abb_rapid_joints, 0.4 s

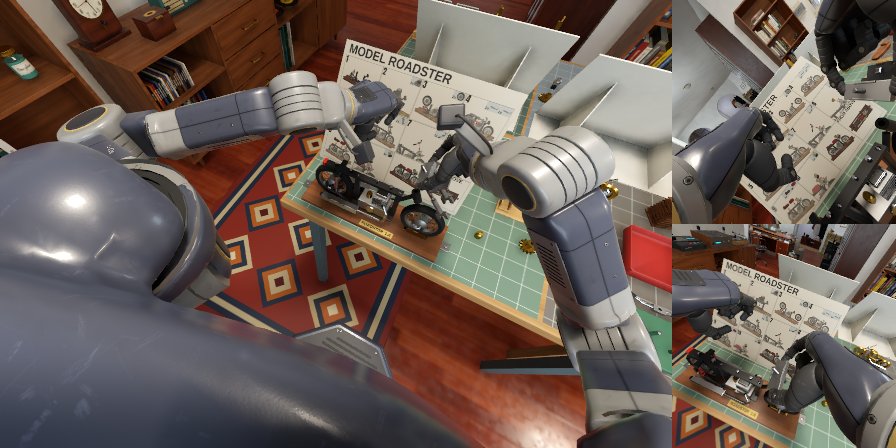R joints 15 54 -55 115 31 -97 68, 433 33 227, 2 40 -92, 100 5 5, 30, tips 15 16 124, 16 75 125, 6 45 62, -10 42 56, -22 42 51. L joints 65 75 -86 122 40 -54 38, 494 160 222, 42 -4 -91, -82 41 -39, 12, tips 17 -28 107, 17 -66 108, 7 -43 74, -10 -40 66, -22 -39 59. Torso joints 608. Base. Head 29 62. Camera 69 32 604, 43 23 -88, 48 -88 1
T_ROB_R: MoveAbsJ [14.8,53.6,-54.9,115.1,30.9,-97.1,68.2], vmax, fine, tool0;
T_ROB_R: g_MoveTo 29.6;
T_ROB_R: Set_thumb [15.4,15.6,124.4];
T_ROB_R: Set_index [16.3,75.5,125.2];
T_ROB_R: Set_middle [6.2,44.8,62.4];
T_ROB_R: Set_ring [-9.7,42.1,56.2];
T_ROB_R: Set_little [-22.0,42.2,50.8];
T_ROB_L: MoveAbsJ [65.0,75.2,-86.1,121.9,39.7,-53.9,37.6], vmax, fine, tool0;
T_ROB_L: g_MoveTo 11.8;
T_ROB_L: Set_thumb [17.4,-27.8,106.7];
T_ROB_L: Set_index [17.3,-66.1,108.3];
T_ROB_L: Set_middle [6.6,-43.2,73.7];
T_ROB_L: Set_ring [-10.2,-39.9,65.8];
T_ROB_L: Set_little [-21.6,-39.3,59.1];
Set_torso [608.4];
Set_base [0.0,0.0,0.0];
Set_head [28.9,61.6];

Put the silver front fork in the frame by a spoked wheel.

T_ROB_R: MoveAbsJ [10.8,50.1,-51.8,112.5,29.5,-90.3,75.0], vmax, fine, tool0;
T_ROB_R: g_MoveTo 14.1;
T_ROB_R: Set_thumb [19.9,57.6,110.4];
T_ROB_R: Set_index [20.7,34.2,109.2];
T_ROB_R: Set_middle [6.2,44.9,62.4];
T_ROB_R: Set_ring [-9.8,42.3,56.1];
T_ROB_R: Set_little [-21.7,42.2,50.7];
T_ROB_L: MoveAbsJ [65.0,75.2,-86.1,121.9,39.6,-53.9,37.6], vmax, fine, tool0;
T_ROB_L: g_MoveTo 11.7;
T_ROB_L: Set_thumb [17.4,-27.9,106.7];
T_ROB_L: Set_index [17.2,-65.9,108.3];
T_ROB_L: Set_middle [6.6,-43.2,73.8];
T_ROB_L: Set_ring [-10.3,-39.7,65.8];
T_ROB_L: Set_little [-21.3,-39.3,59.1];
Set_base [0.1,0.0,0.0];
